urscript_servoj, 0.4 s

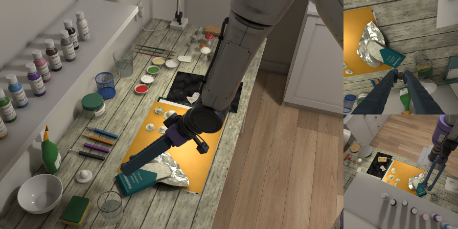R joints 0 36 130 2 -23 15, 789 -5 166, 59 -1 -81, 24 96 16, 20. Torso joints 206. Camera 420 634 1131, 24 -66 -71, -94 -33 -1
servoj([0.0001, 0.6321, 2.2770, 0.0350, -0.3995, 0.2579])
rq_move(228)
set_torso([0.206])

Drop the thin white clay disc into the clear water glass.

servoj([-0.0825, 0.7116, 2.3347, -0.0107, -0.6970, 0.1130])
rq_move(229)
